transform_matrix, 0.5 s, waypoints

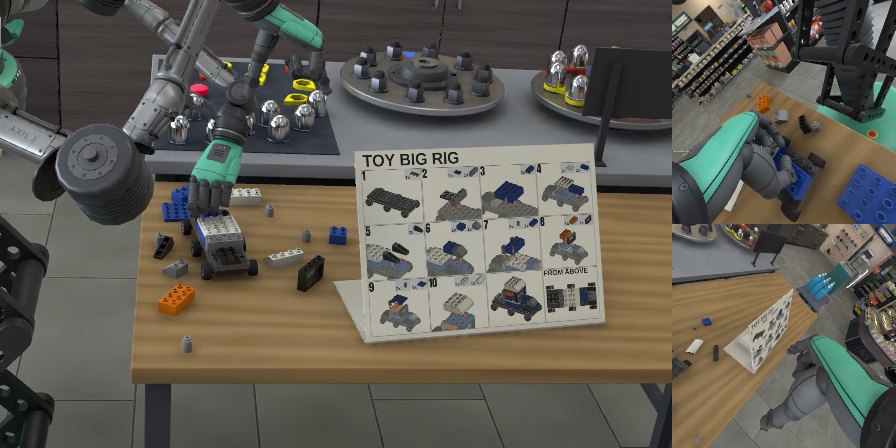R 500 -131 416, 0 0 -100, 96 29 0, 71, tips 15 -12 123, 15 105 124, 6 43 74, -10 40 66, -21 39 59. L 394 191 53, -9 -4 -100, 36 93 -7, 5, tips 18 -32 106, 18 -61 108, 7 -43 74, -10 -41 66, -22 -39 60. Base. Camera 344 -1588 969, 14 88 -46, 99 -12 8
right matrix: -0.291 0.957 0.000 0.500 0.957 0.291 0.004 -0.131 0.003 0.001 -1.000 0.416; gripper: 0.071; thumb: 0.015 -0.012 0.123; index: 0.015 0.105 0.124; middle: 0.006 0.043 0.074; ring: -0.010 0.040 0.066; little: -0.021 0.039 0.059
left matrix: -0.930 0.357 -0.091 0.394 0.361 0.932 -0.037 0.191 0.072 -0.068 -0.995 0.053; gripper: 0.005; thumb: 0.018 -0.032 0.106; index: 0.018 -0.061 0.108; middle: 0.007 -0.043 0.074; ring: -0.010 -0.041 0.066; little: -0.022 -0.039 0.060
base: 0.000 0.000 0.000

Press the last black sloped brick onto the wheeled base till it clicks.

right matrix: -0.296 0.955 0.006 0.500 0.955 0.296 0.004 -0.131 0.002 0.007 -1.000 0.417; gripper: 0.072; middle: 0.006 0.044 0.073; ring: -0.010 0.041 0.066
left matrix: -0.930 0.357 -0.091 0.394 0.361 0.932 -0.037 0.192 0.072 -0.068 -0.995 0.087; thumb: 0.018 -0.033 0.106; ring: -0.010 -0.041 0.065; little: -0.021 -0.039 0.060
